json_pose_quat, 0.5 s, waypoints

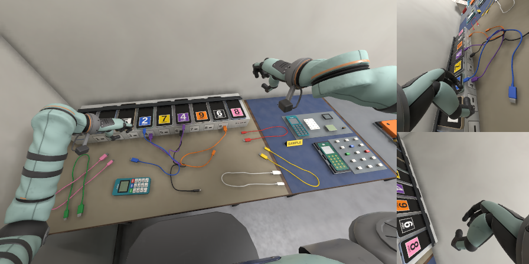R 501 -261 1064, 48 -8 -88, 82 41 41, 13, tips 14 21 90, 14 57 92, 5 36 63. L 495 218 869, 14 2 -99, -51 86 -5, 13, tips 14 -22 90, 14 -58 91, 5 -36 62. Base. Head -9 46. Camera 152 -12 1329, 57 -10 -82, -15 -99 2
{"right": {"position": [0.501, -0.261, 1.064], "rotation": [0.227, 0.534, 0.808, 0.102], "gripper": 0.013, "thumb": [0.014, 0.021, 0.090], "index": [0.014, 0.057, 0.092], "middle": [0.005, 0.036, 0.063]}, "left": {"position": [0.495, 0.218, 0.869], "rotation": [0.069, -0.264, 0.962, -0.006], "gripper": 0.013, "thumb": [0.014, -0.022, 0.090], "index": [0.014, -0.058, 0.091], "middle": [0.005, -0.036, 0.062]}, "base": [0.000, 0.000, 0.000], "head": [-0.149, 0.798]}

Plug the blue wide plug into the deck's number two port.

{"right": {"position": [0.501, -0.262, 1.064]}, "left": {"position": [0.442, 0.217, 0.851], "rotation": [0.048, -0.523, 0.851, 0.027], "thumb": [0.014, -0.021, 0.091]}}
